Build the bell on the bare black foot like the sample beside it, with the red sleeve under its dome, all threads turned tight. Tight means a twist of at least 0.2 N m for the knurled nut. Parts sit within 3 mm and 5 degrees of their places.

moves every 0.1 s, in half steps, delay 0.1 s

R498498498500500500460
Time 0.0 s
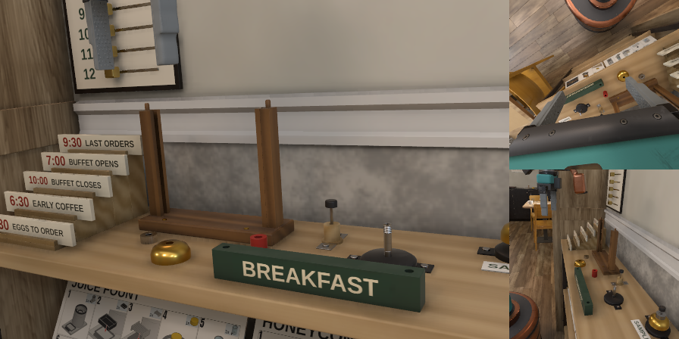C511 R472496393500600500430500571110

R501510506504500497460
R509530517509502492460
R520558533516502485470
R528584546522504476500
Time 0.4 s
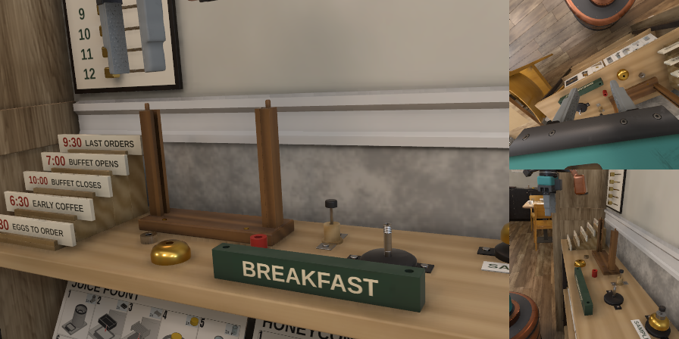C511 R473499394502600502430500571048

R534598555527506471500
R534602557533506466500
R536600557535508465500
R534596555534506464500
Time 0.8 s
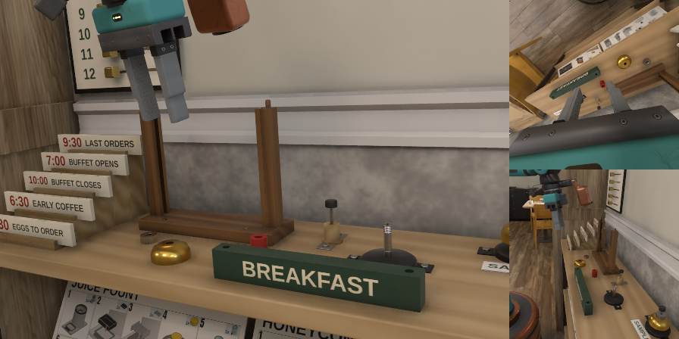C511 R478513402516597515432500573046

R536596555534508464500
R536594555534506464500
R536594555534506464500
R538598556532506462500
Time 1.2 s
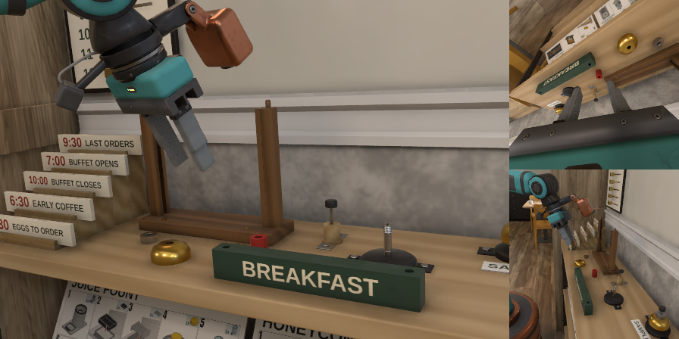C511 R484528411535589530434500576046

R543600557530506464500
R545600559529506467500
R544590551522506474500
R538574542
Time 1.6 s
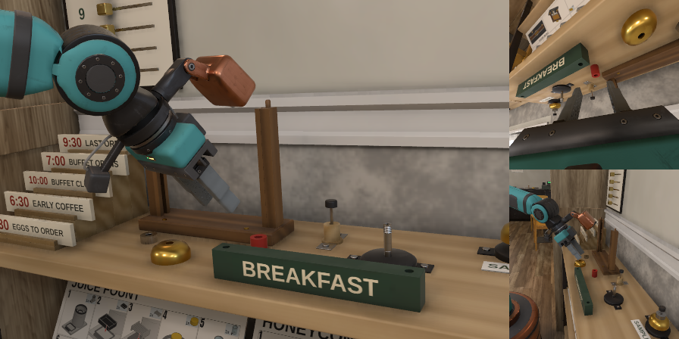C511 R491543419551575542437500577046

R528552530
R517530517
hold
hold
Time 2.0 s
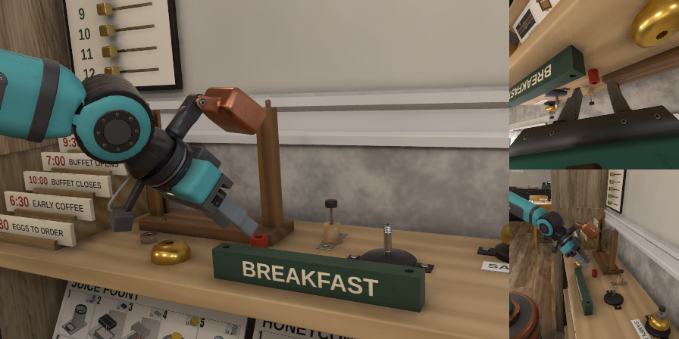C511 R495552424555571544438500578046

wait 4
R498496498
hold
hold
R498496498
hold
hold
R507512507
R519526517
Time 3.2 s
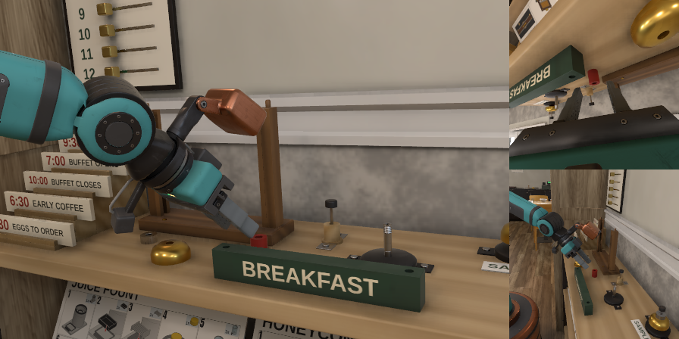C511 R495552424555571544438500578046

R531544527502500500500
R538548532
R533544529
R526532522
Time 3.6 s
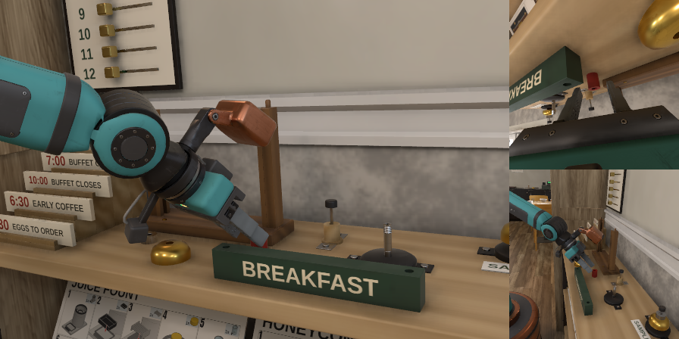C511 R499557427555571544438500578046

R514520512
R507508505
hold
R500498500500500500460
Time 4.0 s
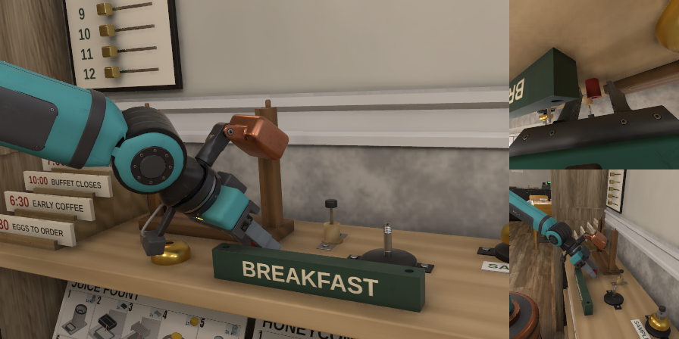C511 R503562430555570544438500578046

R500498500500500500460
R498498498500500500460
R498498498
hold
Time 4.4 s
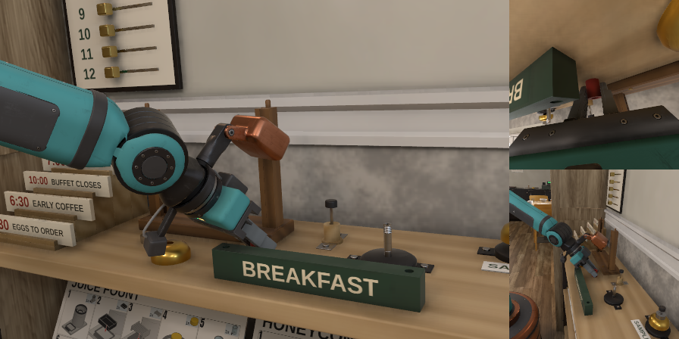C511 R503562430555571544438500578023

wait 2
R503476493
R512452486500502498500
R535428469500508498500
R561418455500516498500
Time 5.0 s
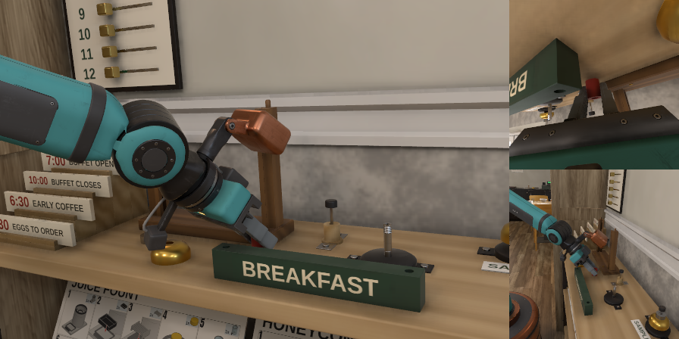C511 R504558429556570544438500579023

R590420448500524500500
R608428446500528500500
R622440452500530500500
R629450459500530498500
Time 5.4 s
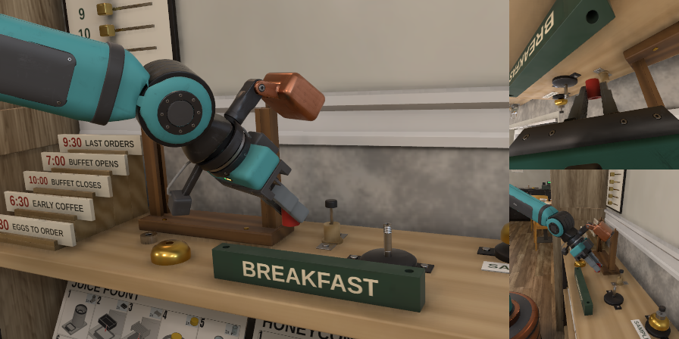C511 R517547422560571538447499585023

R632460467500528498500
R629472473500526498500
R609490483500520498500
R583506489500514498500
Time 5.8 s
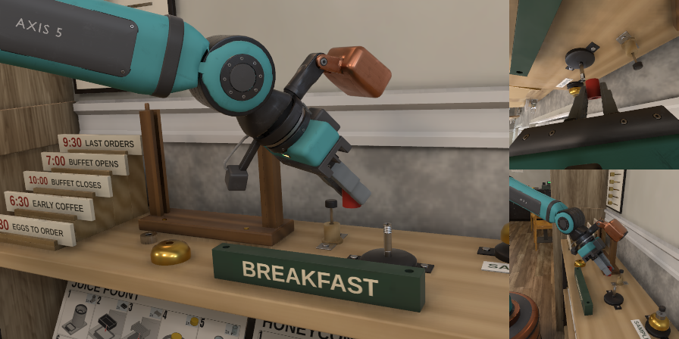C511 R536541416565571528460499592023

R550518495
R524522498
R508520499
R500516498
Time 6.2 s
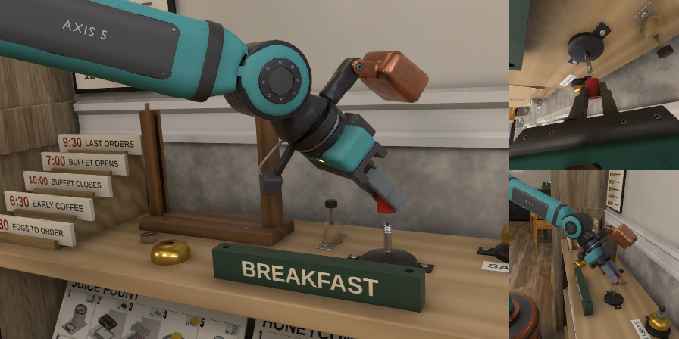C511 R545544415566570525464500593023

hold
hold
R498502500
hold
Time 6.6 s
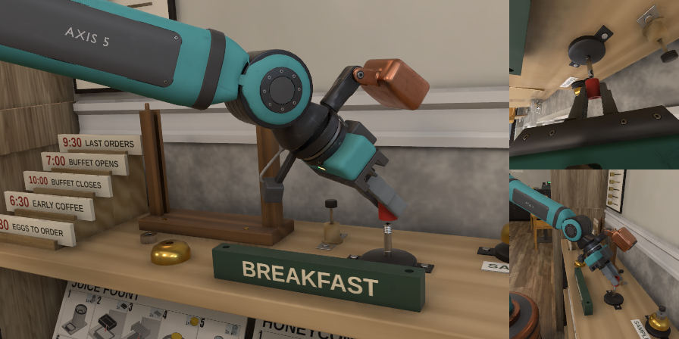C511 R545546415567570525464500593022

hold
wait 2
R496500499
R496504499
R496508499
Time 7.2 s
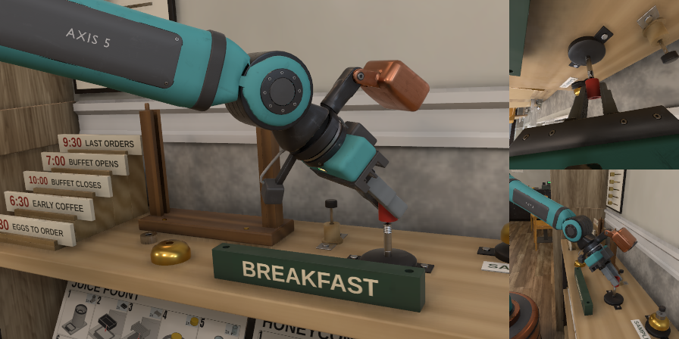C511 R545546415567570525464500593022

R494506499
R493504497
R497500496
R500500498
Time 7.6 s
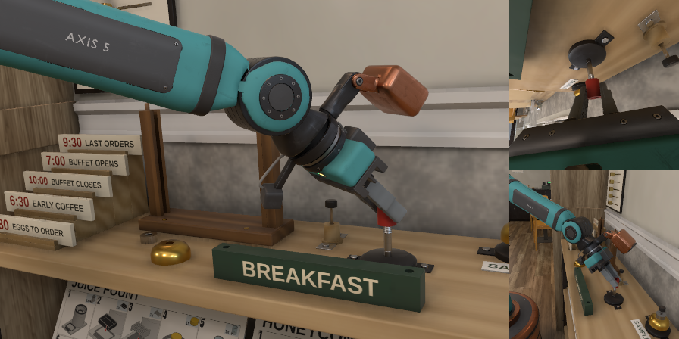C511 R545548415567570525464500593022

R500502500
R498506500
R496510501
R496512501
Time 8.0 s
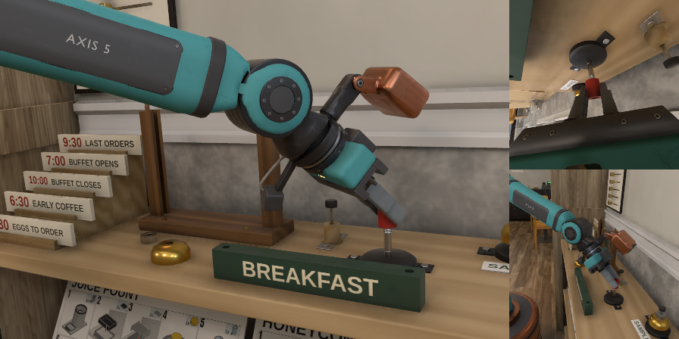C511 R545548415566570525464500593022

R496514501
R498514500
R498514498
R498514498
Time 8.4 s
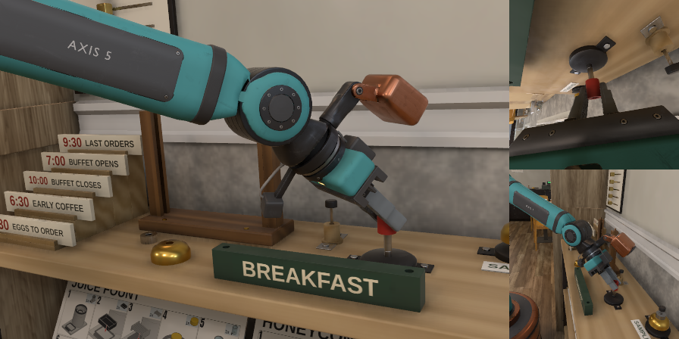C511 R545551415567570525464500593022

R498514498
R498514498
R498514500
R498512500
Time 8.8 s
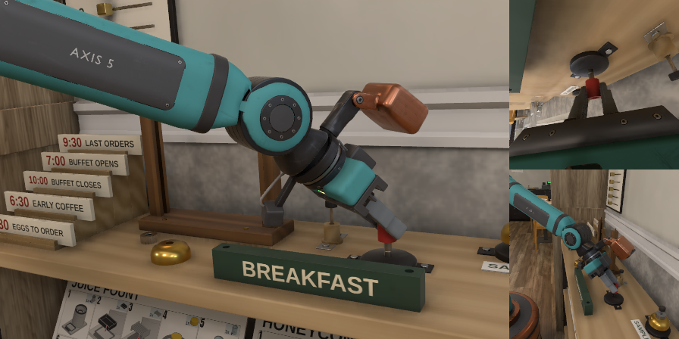C511 R545553415567570525464500593022

R498512500
R498512500
R498514498
R498514498
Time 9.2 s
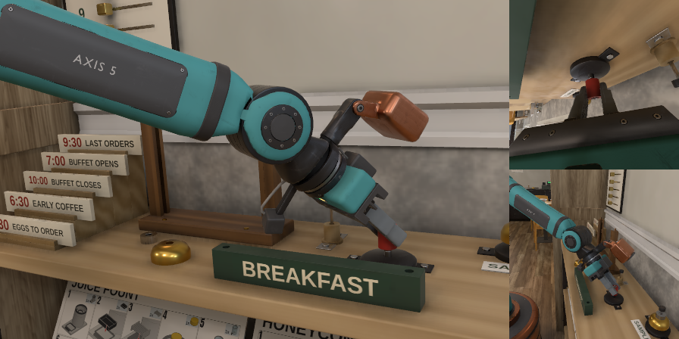C511 R545556415567570525464500593022

R496514499
R496512501
hold
hold
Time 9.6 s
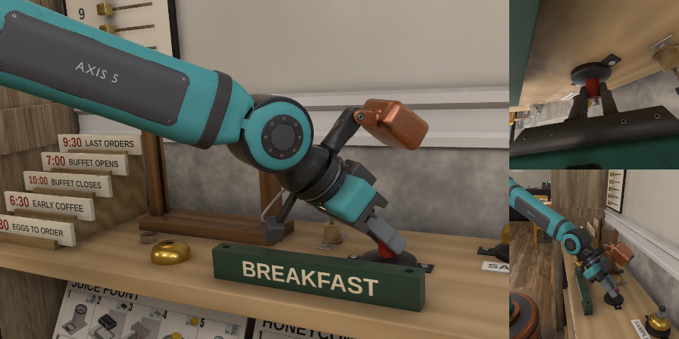C511 R545558415567570525464500593022

R498500498
hold
hold
R498498500
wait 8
R498498500500500500518
hold
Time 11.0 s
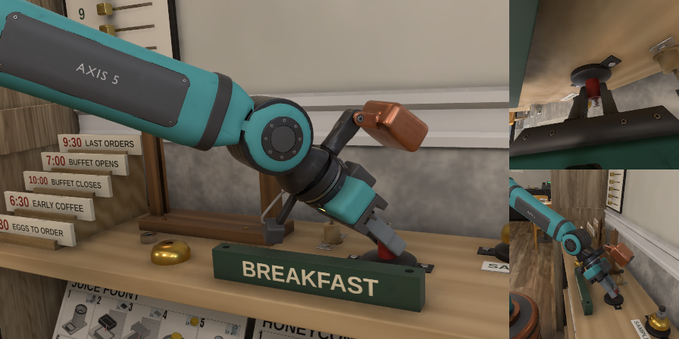C511 R545558415567570525464500593022

hold
R498496498
hold
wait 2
R479480494500500500540
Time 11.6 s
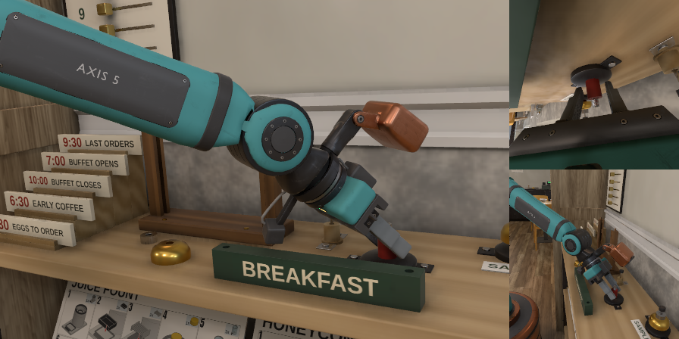C511 R545559415566570525464500593040

R455464488
R418450486500496500500
R388448489500490498500
R365454497500484498500
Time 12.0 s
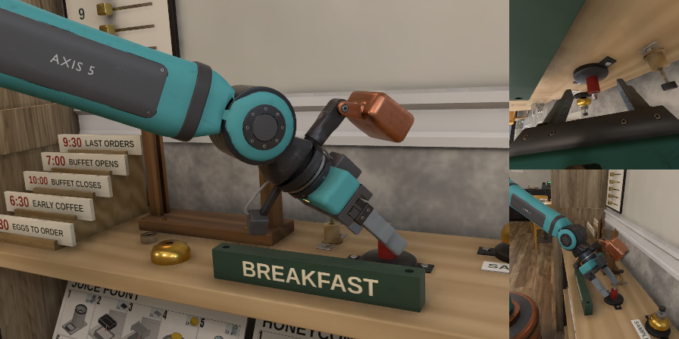C511 R538554414566570526464500593080

R354462503500482498500
R349472510500480500500
R348478513500478500500
R347484517500478500500
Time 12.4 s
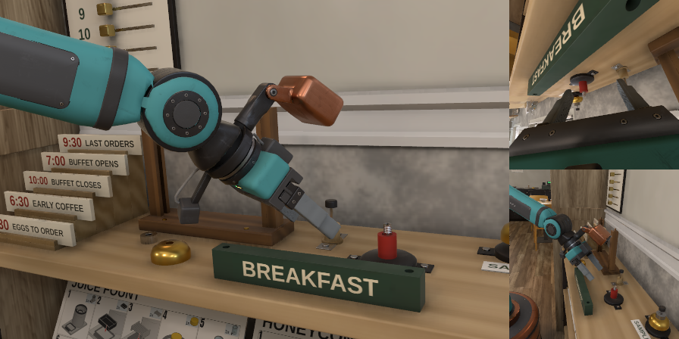C511 R517548414564570532455501590080

R345488517500476500500
R345492519500478502500
R345494521500478502500
R346498525502478502500
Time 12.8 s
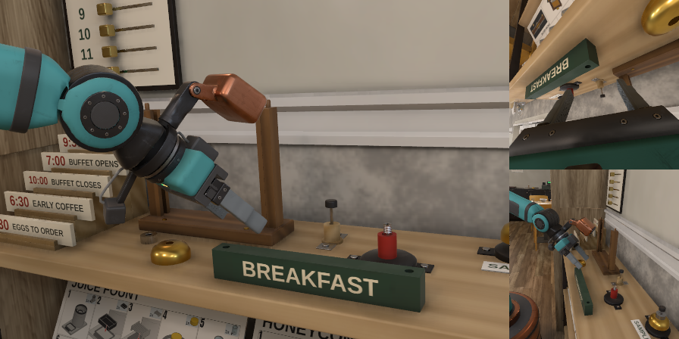C511 R493547418561569539445501584080

R348502527502478500500
R357512531502482500500
R372520535500486500500
R409528536
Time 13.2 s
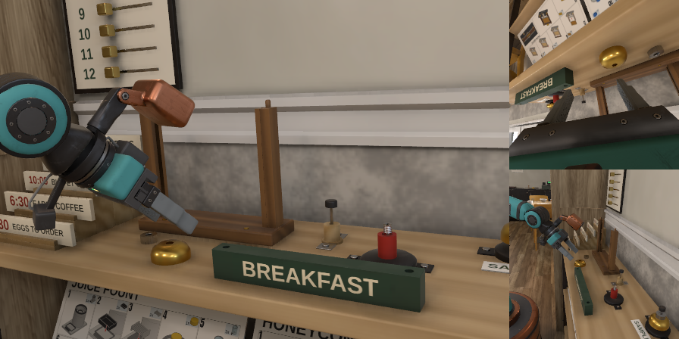C511 R471548422557569545437501578080

R447532534
R478528526
R495518517
hold
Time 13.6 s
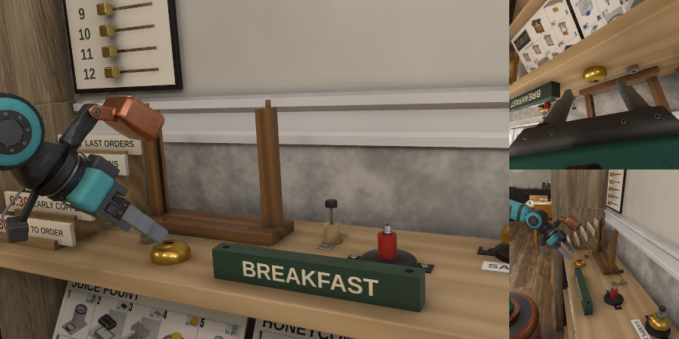C511 R462552427555569546435501576080

hold
hold
hold
R510512508
R522524519502498502500
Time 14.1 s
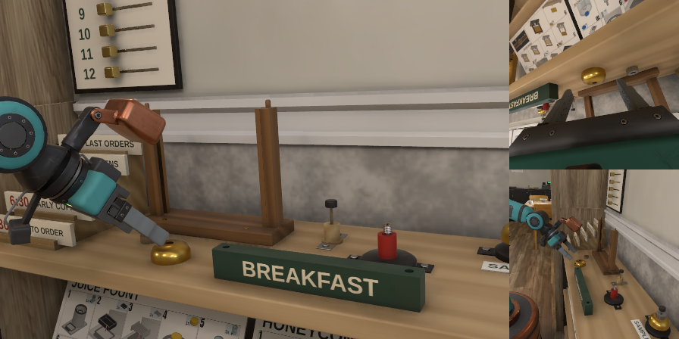C511 R462553428555569547435501576080

R534540531
R539546536
R534542531
R525532524
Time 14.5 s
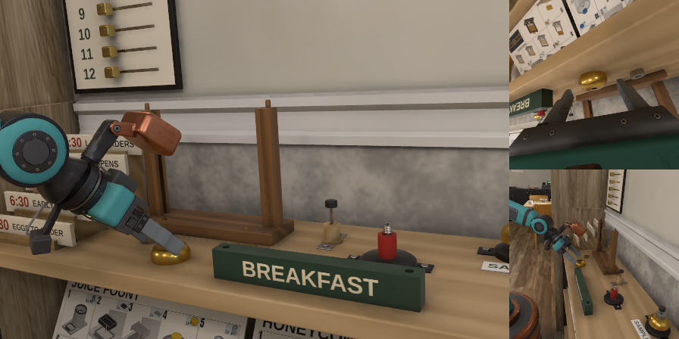C511 R467559432554569548434500575080

R515518514
hold
hold
R500500498500500500460
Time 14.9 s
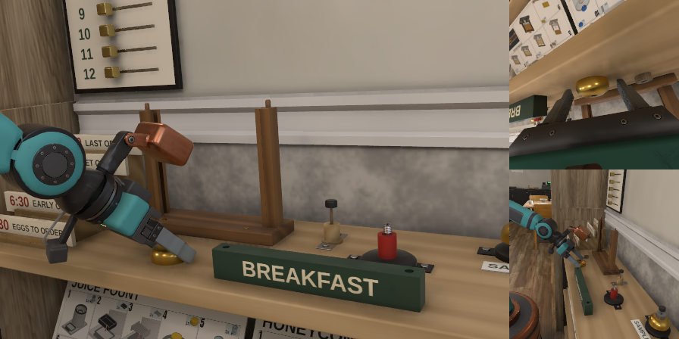C511 R470562435554569548434500575080

R498498498500500500460
R498498498500500500460
R498498500500500500490
R500498498500500500490
R500498498500500500490
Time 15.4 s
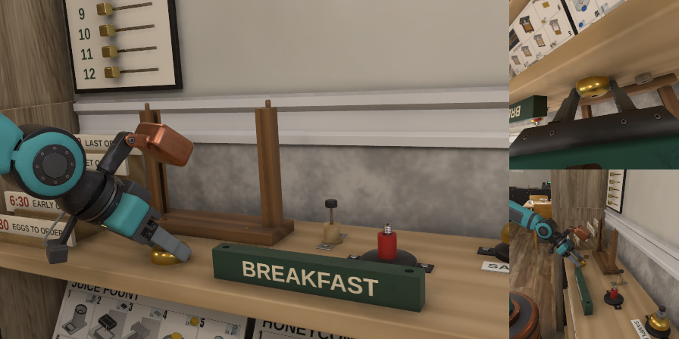C511 R470562435554569548434500575057

hold
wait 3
R508474497
R523450494500502500500
R558428486500506500500
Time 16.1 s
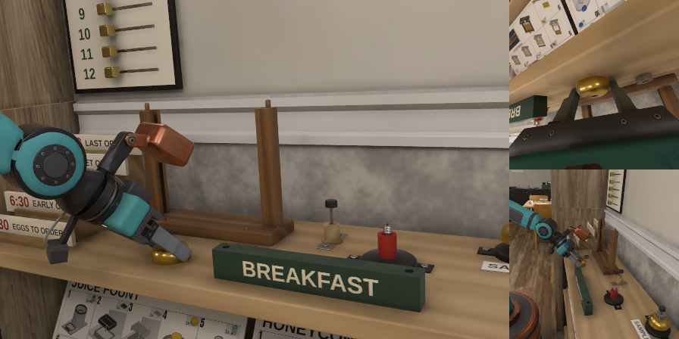C511 R470562435554570548434500575057

R591424476500512500500
R622432468500516500500
R638442464500520498500
R647452460500522498500
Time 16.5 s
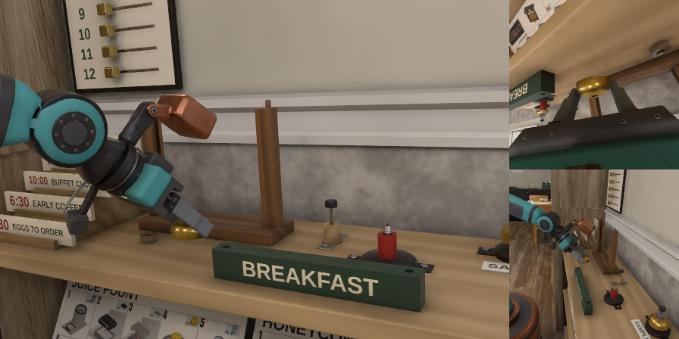C511 R481552432555570545437499578057

R651460459500524498500
R653466457500526498500
R655472458500526498500
R655478458500526498500
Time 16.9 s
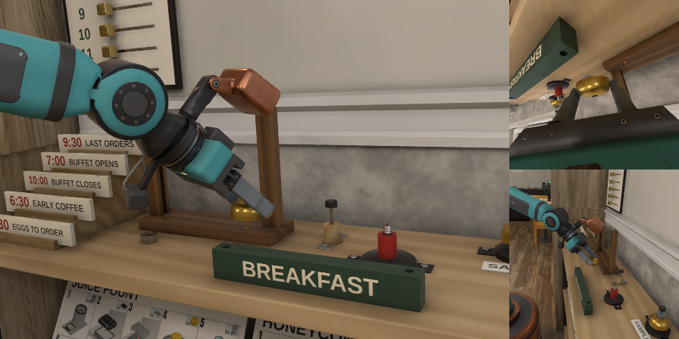C511 R503545426560570539447499585057

R655486458500526498500
R653496459500524498500
R645506460500522498500
R620524467500516498500
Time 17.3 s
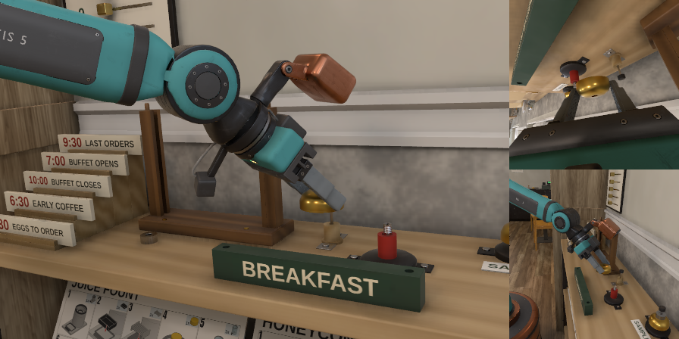C511 R527543419565570530458499591057

R587538476
R552542485
R523538494
R508528497
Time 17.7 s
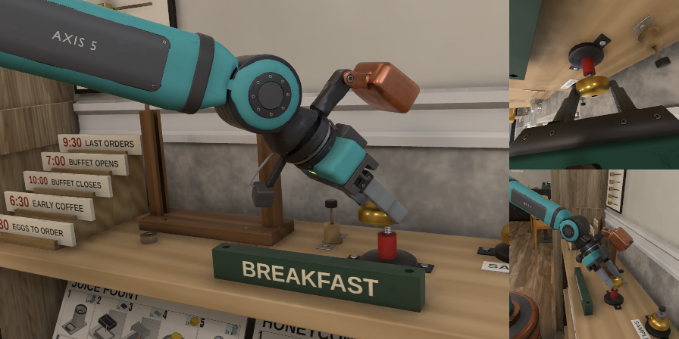C511 R543547415567569526464499593057

R500518500
R498510500
R498504500
hold
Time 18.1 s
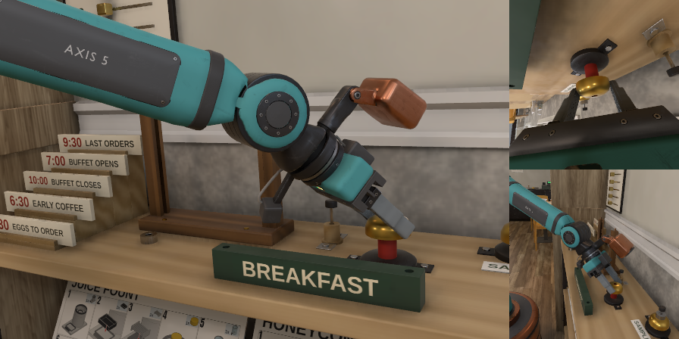C511 R544552415567569526465500594057

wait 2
R498500500
R498504502
R496508503
R496508501
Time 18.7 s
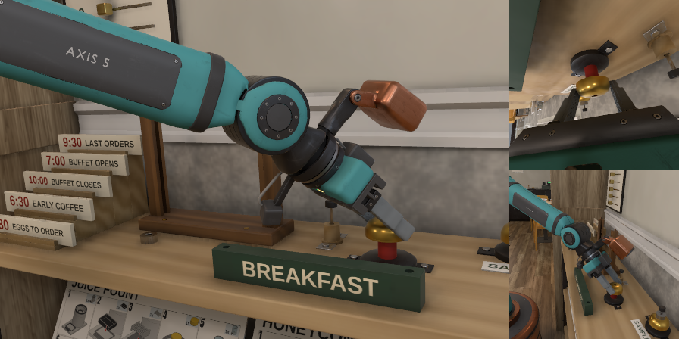C511 R544552415567569526465500594057

R494504499
R498502498
R500500498
R500502500
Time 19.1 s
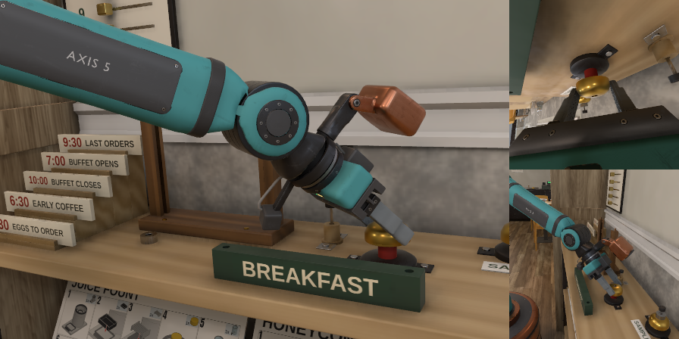C511 R544554415567569526465500594057

R498506500
R496510501
R496512499
R496514499
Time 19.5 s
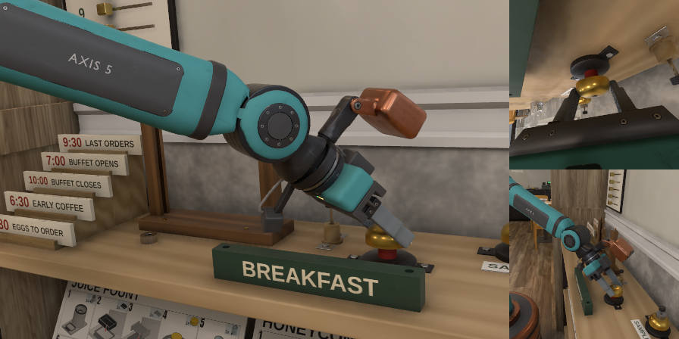C511 R544555415567569526465500594057

R498512498
hold
R498502500
hold
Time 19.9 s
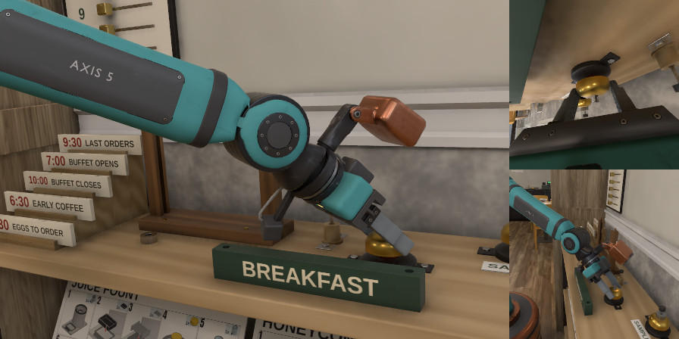C511 R544557415567569526465500594057

hold
R498498500
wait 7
R498496500500500500517
hold
hold
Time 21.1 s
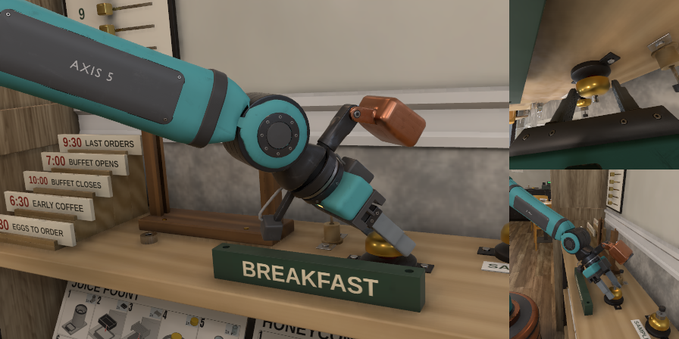C511 R544557415567569526465500594073

R498496498
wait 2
R477482494
R454468490
R416454495500496500500
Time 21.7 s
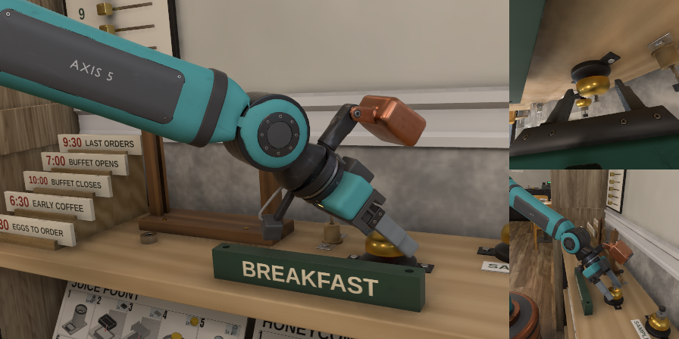C511 R544557415567569526465500594074

R387450504500490500475
R365456516500482500500
R354464526500478500500
R349472533500474500500
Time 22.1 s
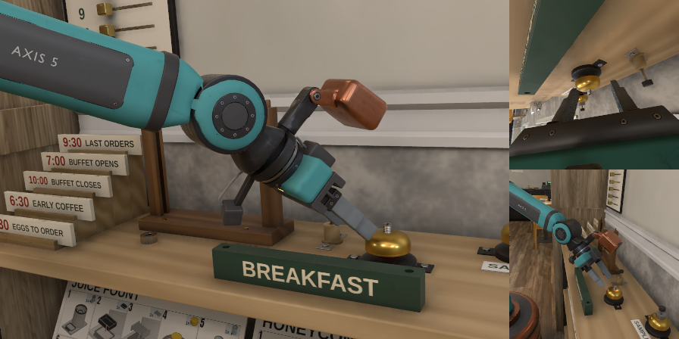C511 R530550415567569528461500592049

R346478537500472500500
R347484541500470500500
R345488544500470500500
R348492545500470500500
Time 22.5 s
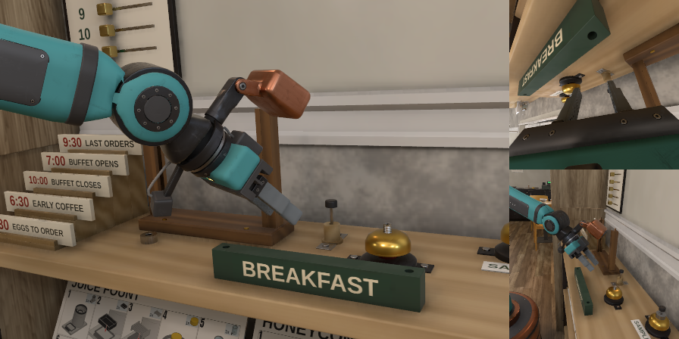C511 R507546420563569537449500586049

R348494547500470500500
R349498551500470502500
R349500553500470502500
R350504557502470502500
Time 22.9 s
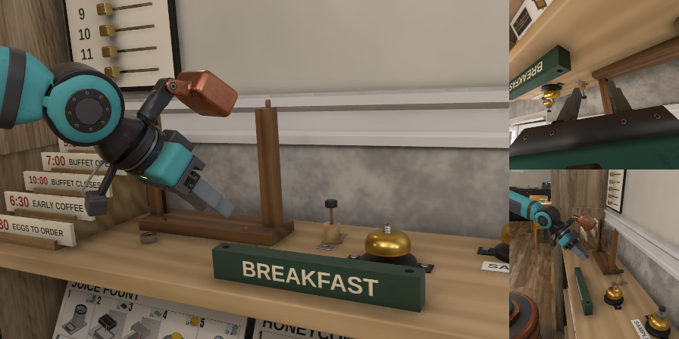C511 R485546428557569545437501577049

R352510559502472500500
R359518565502476500500
R374526569500482502500
R410532565500488502500
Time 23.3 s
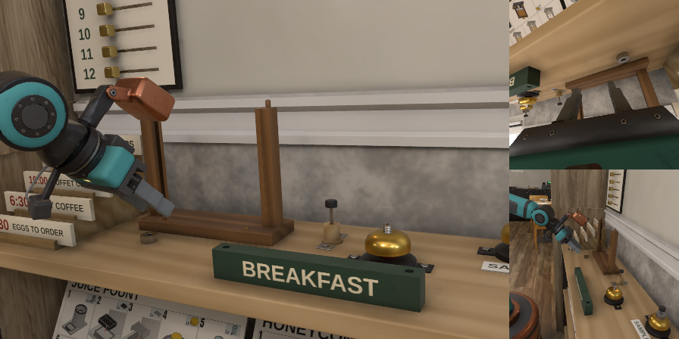C511 R463547437550569553426501568049

R447536556
R477530541
R492520524
R498508511
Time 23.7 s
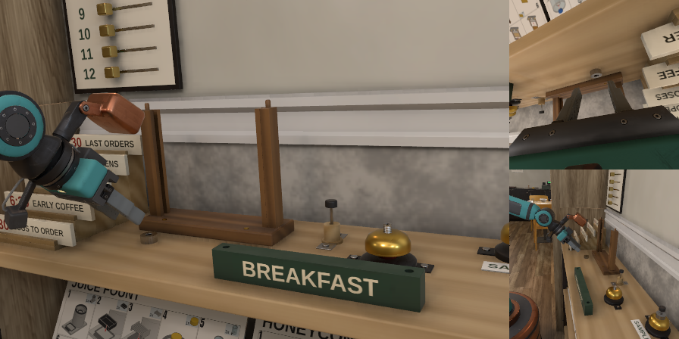C511 R452552446547569555423501564049

hold
hold
hold
R508512511
